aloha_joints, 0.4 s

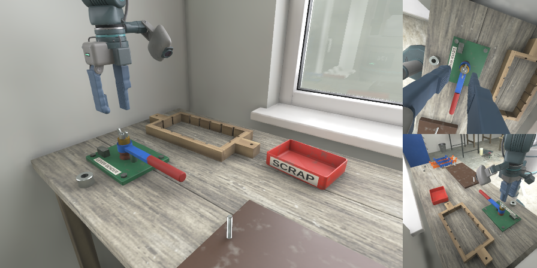R joints -11 53 75 0 52 120, 688 130 151, 0 0 -100, 94 -33 0, 40. Torso joints 244. Camera 226 -277 333, 84 36 -42, 38 -92 -3
[-0.195, 0.926, 1.311, 0.001, 0.901, 2.100, 0.44, 0.244]

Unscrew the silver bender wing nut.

[-0.186, 0.984, 1.325, 0.002, 0.828, 2.092, 0.44, 0.244]
